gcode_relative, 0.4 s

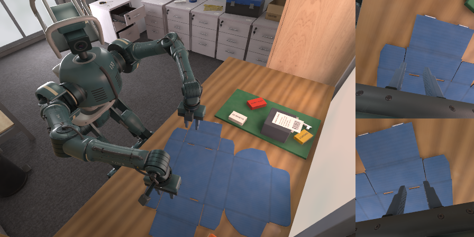R 624 -264 892, 1 1 -100, -98 -21 -1, 37. L 555 55 891, 1 -1 -100, 98 21 1, 37. Base. Camera 840 -462 1587, -39 55 -74, 85 52 -6

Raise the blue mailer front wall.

T1 G91 G1 X-0.3 Y-7.0 Z-17.9 A0.0 B0.0 C0.0 S13.6
T2 G91 G1 X0.5 Y-5.6 Z-17.5 A0.0 B0.0 C0.0 S14.1
